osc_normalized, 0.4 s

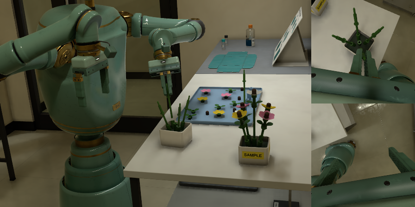R 361 -441 1083, 0 0 -100, 0 -100 0, 110. L 412 -58 975, 30 -50 -81, -92 -38 -10, 8. Base. Camera 1047 -1427 1457, -42 84 -33, 90 42 -8

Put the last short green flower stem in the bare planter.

[0.000, 0.000, 0.000, 0.000, 0.000, 0.000, -1.00, 0.013, -0.012, -0.061, 0.000, 0.000, 0.000, 0.99, 0.000, 0.000, 0.000]
